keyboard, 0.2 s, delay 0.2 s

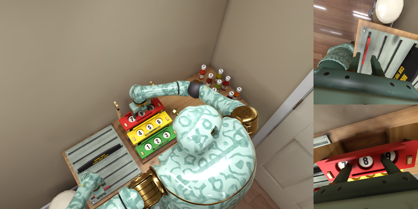R -99 1245 655, 0 100 0, 83 0 56, 84. L -308 1334 251, 0 100 0, -56 0 83, 32. Base. Camera 2168, -1 87 49, 100 1 0

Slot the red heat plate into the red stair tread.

R> x10 L> d1 f20
